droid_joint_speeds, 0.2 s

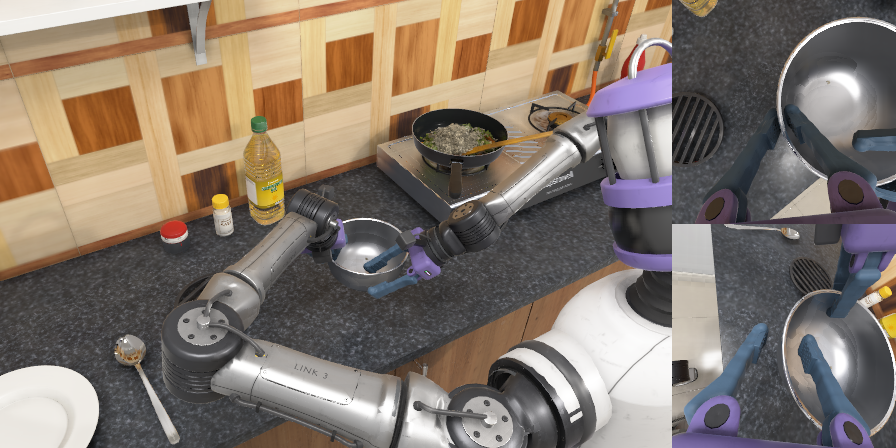R joints 112 11 -116 110 -134 29 -116, 458 125 1008, 40 67 -62, 91 -39 17, 40. L joints 103 48 -103 105 -91 55 -146, 560 174 1011, 39 -33 -86, -44 -89 14, 3. Torso joints 229. Camera -189 572 1770, 68 -38 -63, -49 -87 0

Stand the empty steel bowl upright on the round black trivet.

[0.07, 0.00, 0.00, 0.02, 0.07, -0.01, -0.01, 0.60, 0.00, 0.00, 0.00, 0.00, 0.00, 0.00, 0.00, 1.00, 0.000]
